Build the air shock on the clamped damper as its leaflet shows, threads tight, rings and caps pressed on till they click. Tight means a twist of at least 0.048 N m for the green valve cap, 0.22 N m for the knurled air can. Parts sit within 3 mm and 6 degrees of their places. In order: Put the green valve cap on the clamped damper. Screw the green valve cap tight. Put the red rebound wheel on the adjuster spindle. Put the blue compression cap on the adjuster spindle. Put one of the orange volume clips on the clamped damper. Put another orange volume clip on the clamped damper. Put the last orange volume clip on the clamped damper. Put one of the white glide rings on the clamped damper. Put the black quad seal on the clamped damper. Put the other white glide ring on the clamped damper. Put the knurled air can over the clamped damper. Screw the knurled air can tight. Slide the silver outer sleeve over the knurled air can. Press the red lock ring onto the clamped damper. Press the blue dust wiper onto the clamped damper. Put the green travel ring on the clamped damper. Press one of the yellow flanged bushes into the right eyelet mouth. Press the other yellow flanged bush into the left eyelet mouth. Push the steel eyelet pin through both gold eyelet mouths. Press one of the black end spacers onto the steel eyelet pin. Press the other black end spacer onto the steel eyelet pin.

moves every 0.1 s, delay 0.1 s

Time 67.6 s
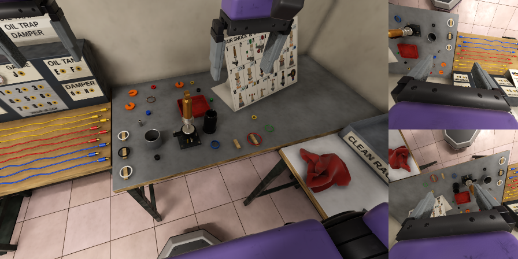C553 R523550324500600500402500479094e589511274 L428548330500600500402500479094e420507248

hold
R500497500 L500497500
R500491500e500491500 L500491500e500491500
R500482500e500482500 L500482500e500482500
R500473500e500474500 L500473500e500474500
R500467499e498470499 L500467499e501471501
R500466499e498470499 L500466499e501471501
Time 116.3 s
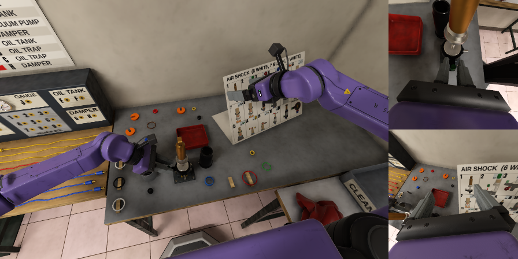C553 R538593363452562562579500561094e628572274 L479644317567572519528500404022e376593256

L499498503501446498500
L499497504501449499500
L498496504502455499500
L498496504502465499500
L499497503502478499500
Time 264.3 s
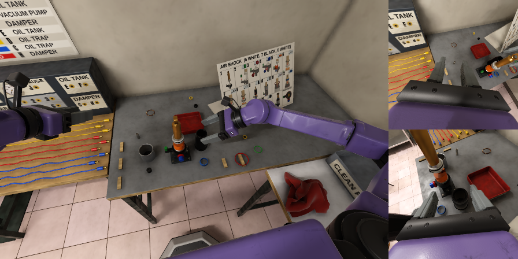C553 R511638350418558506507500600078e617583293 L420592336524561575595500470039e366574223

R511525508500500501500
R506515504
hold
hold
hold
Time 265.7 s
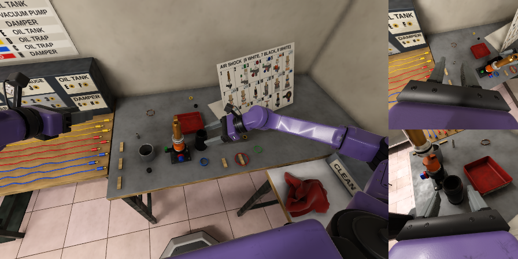C553 R511644352418557505507500600065e615586295 L420592337524561576595500470039e366574223

R480518501
R482519501
R487515501
R492511500
hold
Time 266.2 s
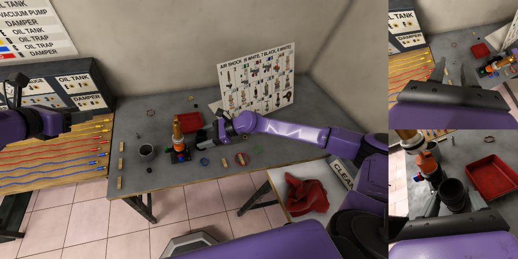C553 R505651352418557505506500600065e611590299 L420592336524561575595500470039e366574223

hold
hold
R500500500499500500460
R500500500499500500460
R500500500500500500460
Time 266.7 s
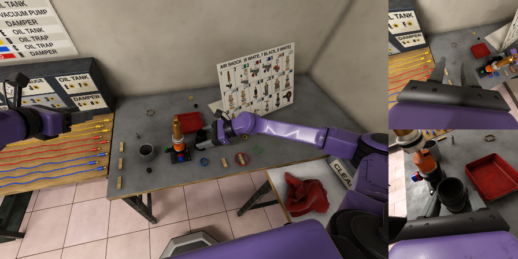C553 R505651352418557505506500600053e610590299 L420592337524561575595500470039e366574223

R499500500500500500490
R500500500500500500490
R500500500500500500490
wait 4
R500495500
R499489500
R498476499500498499500
R497465497500495499500
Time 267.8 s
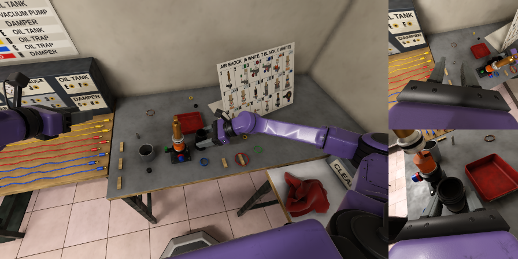C553 R504648352418557505506500600053e611589299 L420592336524561575595500470039e366574223

R495452495500491498500
R492444493500486498500
R490437492500483498500
R489434491500480498500
R488432491500479499500
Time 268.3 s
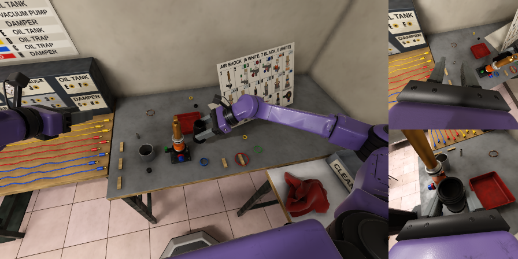C553 R501627349420560491489500599053e610581302 L420592337524561575595500470039e366574223

R488432490500479499500
R488432490500478500500
R488432490500478500500
R487433490500478501500e473481520
R485436488499479501500
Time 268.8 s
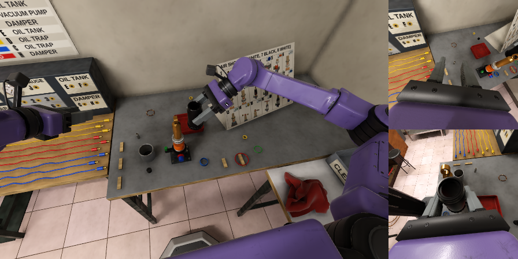C553 R497603346426560470463500593053e601573310 L420592336524561576595500470039e366574223

R478447485499479502500
R472460483499480502500
R468479483499483502500
R470494484499486502500
R478504489
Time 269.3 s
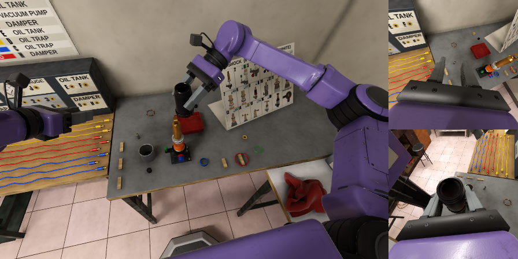C553 R487586340437558449437500578053e587568318 L420593336524561575595500470039e366574223

R488507493499495501500
R495506497
hold
hold
hold
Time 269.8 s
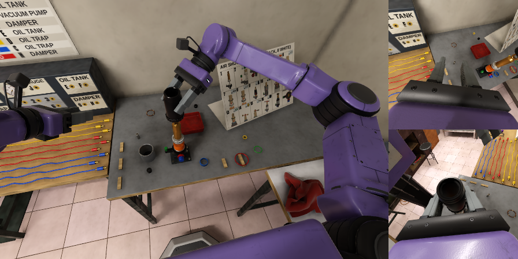C553 R483588338439557446434500575053e584569319 L420593336524561575595500470039e366574223

hold
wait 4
R501501500
R501503500
R501509499
R501516499
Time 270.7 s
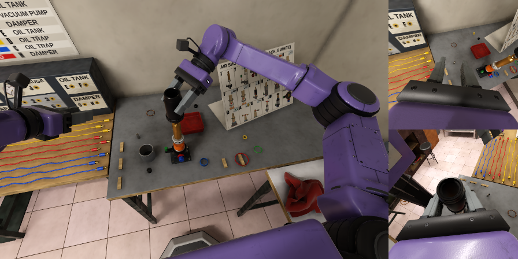C553 R483590338439557446434501575053e584569319 L420593337524561575595500470039e366574223

R501526499500500501500
R501534500
R501540500
R500542500
R500542500
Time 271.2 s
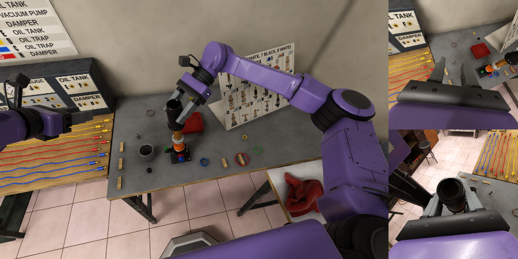C553 R483604338438557446434500575053e585575318 L420593336524561575595500470039e366574223

R500539500
R500535500
R501531500
R501529499
R500527500
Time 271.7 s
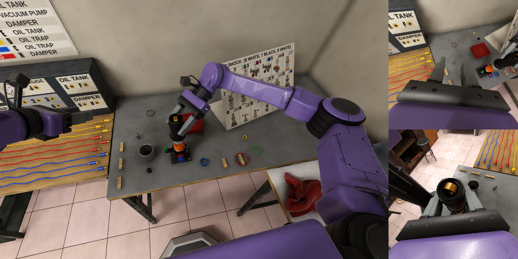C553 R484618338438557446434500575053e585580318 L420593336524561575595500470039e366574223

R500527499
R500526500
R501526500
R501524500
R500521500
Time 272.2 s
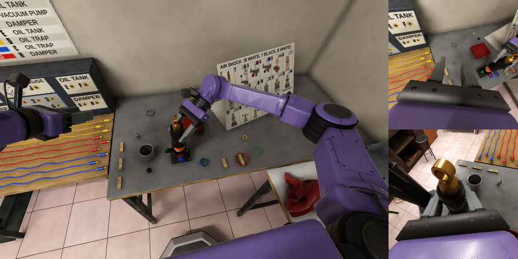C553 R484628338438557446434500575052e584585318 L420593336524561575595500470039e366574223

R500518500
R500515500
R500512499
R500509499
R500506500
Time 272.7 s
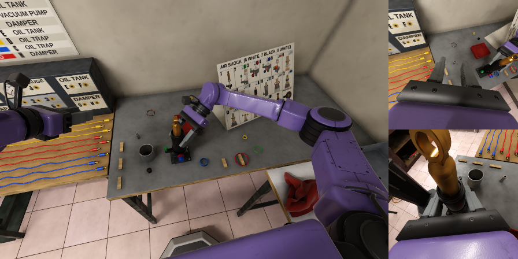C553 R483634338438557446434500575052e583587318 L420593336524561575595500470039e366574223

hold
hold
hold
hold
R500501500500508500500
R500502501500517499500
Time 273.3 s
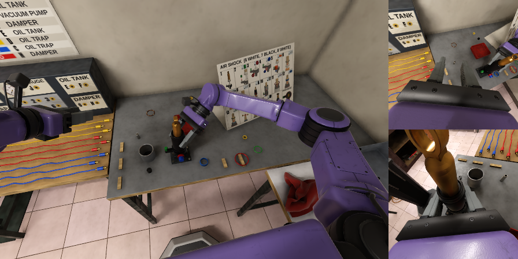C553 R483634338437557447435500576052e584588318 L420593337524561575595500470039e366574223

R499502502501532499500
R499502503500542499500
R499502504500546500500
R499501503499545501500
R500501503499541501500e527482485
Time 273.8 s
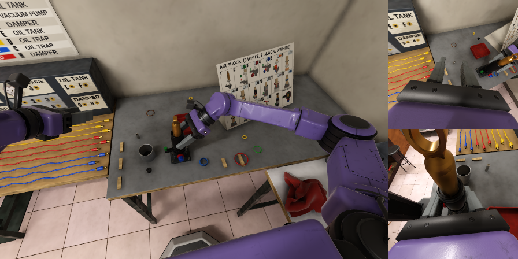C552 R483634340420558486482499598052e599587310 L420592337524561576595500470039e365574224

R499500503499535501500e517473493
R499500502499529501500
R499500501499525501500
R499500500499524501500
R499500501499527501500
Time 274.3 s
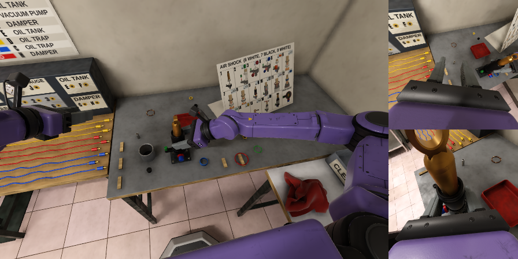C553 R483634341422558521525499597052e604580307 L420592337524561576595500470039e366574224

R500500501499531501500
R500500502500536501500
R501500503500542501500
R501500504500548502500
R502499504500552502500
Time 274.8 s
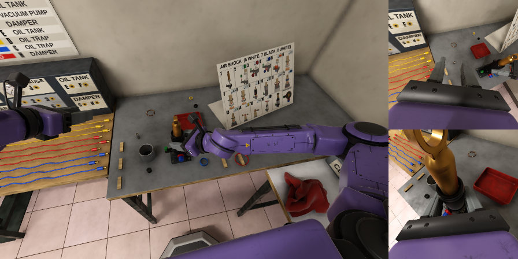C553 R484634342442558558570499571052e599591309 L420592337524561576595500470039e366574224

R503500504500555502500
R503500504500555501500
R504500503499554501500
R503500502499547501500
R503500501499537501500
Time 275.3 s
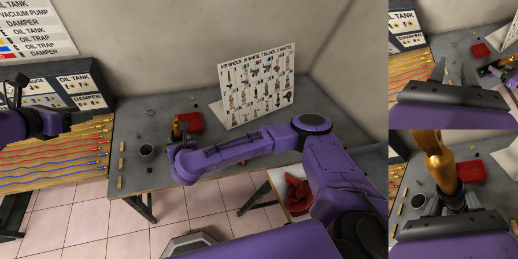C552 R486634342497557582600499505052e568591321 L420592337524561576595500470039e366574224

R502500501500523501500
R501500501500512501515
hold
R501501500
R501501500499500500500
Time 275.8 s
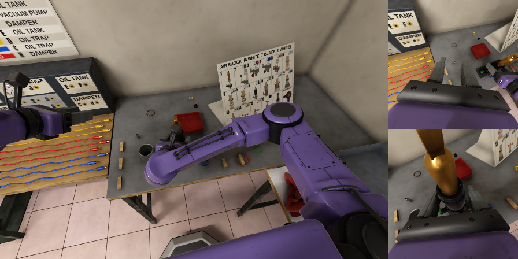C553 R486634342513557581599500484067e557587322 L420592336524561575595500470039e366574223

R500500500499499500500
R499500500499491500500
R499500500500481500500
R498501500500465500500
R497500500500452500500e582527478
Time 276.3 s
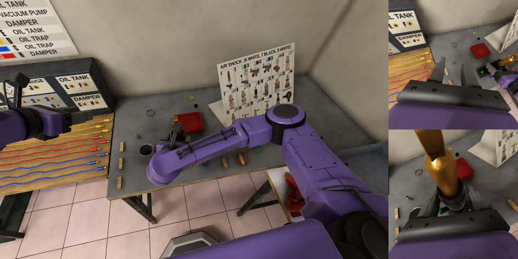C553 R486634343499557582600500501067e566591321 L420592336524561575595500470039e366574223

R496500499500443500500
R495500497500439501500
R495500494500441501500e580500460
R496499493500446502500e561491466
R497498493500451502500e543482476
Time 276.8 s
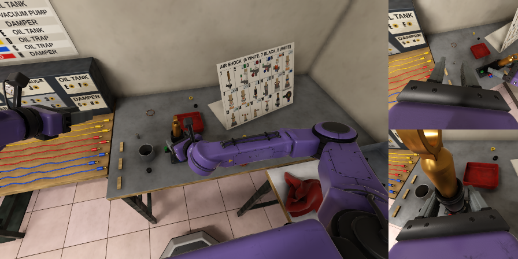C553 R483635342443559557570499571067e598595308 L420592337524561576595500470039e366574223

R498497495500456502500
R498497497500461502500
R499497499500467502500e504469504
R499497501500471502500e500479505
R500497501500473502500
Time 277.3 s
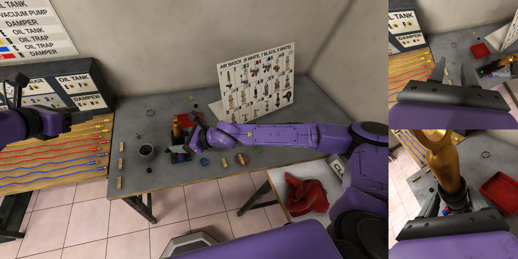C553 R483635340421558520524500597067e605584306 L420592337524561576595500470039e366574223

R500498500500471501500
R499498498500466501500e487515507
R499498495500460501500
R499498494500455502500
R500498494500447502500
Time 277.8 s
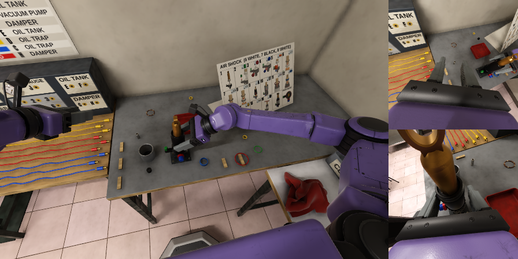C553 R483635339421559482477500597067e599587310 L420592336524561576595500470039e366574223

R502499493499439501500
R503498494499433501500
R504498495499433501500
R503497497500443500500
R503497498500456499500
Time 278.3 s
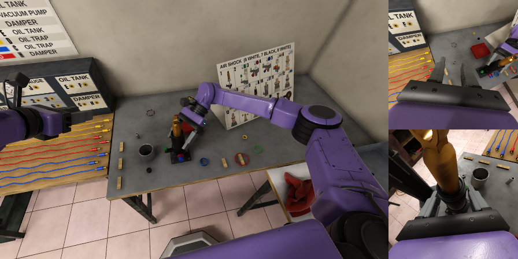C553 R485635337461557427411499547067e566584322 L420592336524561575595500470039e366574223

R502497499501473499500
R502499499501486499460
R502500500501494499460
R502501500501498499460
R501501500501499499490
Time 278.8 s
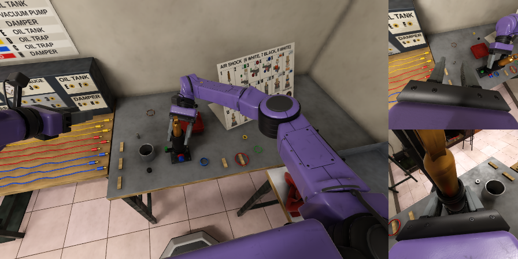C553 R485634337480557420403500524054e553581323 L420592337524561575595500470039e366574223

R501501500501501499490
R501501500500507499490
R500501500500517499500
R498502501500531500500
R498502502500542500500
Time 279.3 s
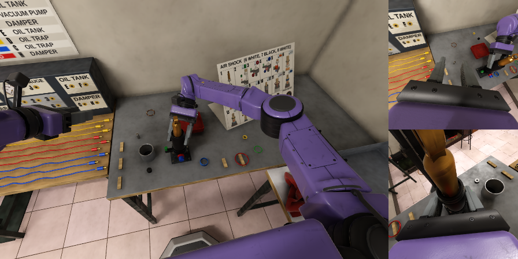C553 R485634337472558423406500534054e561583323 L420592337524561576595500470039e366574223

R497501503500550500500
R498500504500554500500
R498500504499556500500
R499499505499555500500
R500499504499551501500
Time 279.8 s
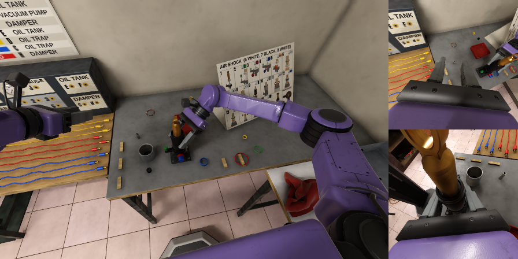C553 R483635339430559460450499587054e592589314 L420592337524561576595500470039e366574223

R501499504499546501500
R502499504499542501500e529489482
R502499503499537501500e521490487
R502499502499533502500
R502499501499531502500
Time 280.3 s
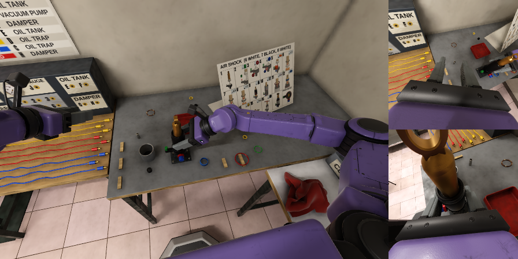C552 R483635341420559509510499599054e604585307 L420592337524561576595500470039e366574224

R502499500499531502500
R502499501499534501500
R503499501500537501500
R503499502500542501500e478531506
R502498504501548502490
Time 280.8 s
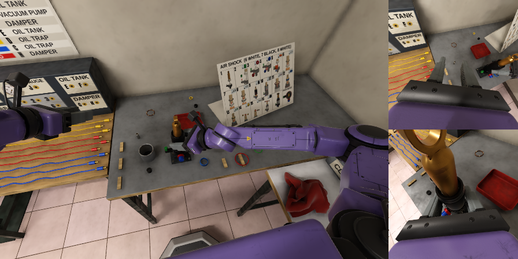C552 R483635341435559548559499581052e602593306 L420592337524561576595500470039e365574224

R502498504501552502490
R502498505501555502490
R503498504501555502500
R503499504501555502500
R503499503500548502500
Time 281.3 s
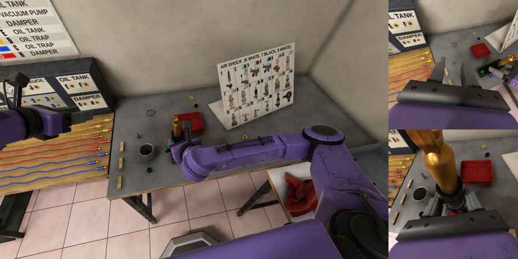C553 R486635342485558580598499520052e576598317 L420592337524561576595500470039e366574224

R503499502500538502500
R502499502500524502500e463486507
hold
hold
hold
